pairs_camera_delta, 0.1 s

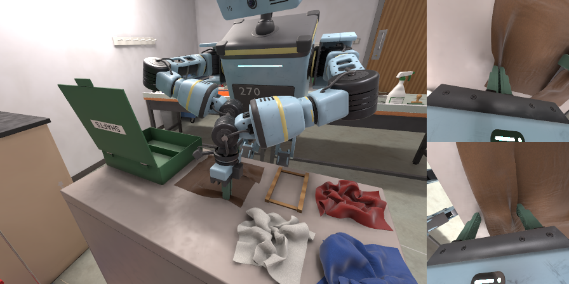R 71 83 742, 5 90 44, -48 41 -78, 79. L 42 160 596, 4 90 43, 48 -40 78, 2. Base. Camera 420, -5 -90 -44

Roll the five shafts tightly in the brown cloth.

R: position x=+2 y=-1 z=+3 grip=-7 | L: position x=+1 y=+3 z=+2 rotation rx=+0.1 ry=+0.1 rz=-0.1 grip=+3
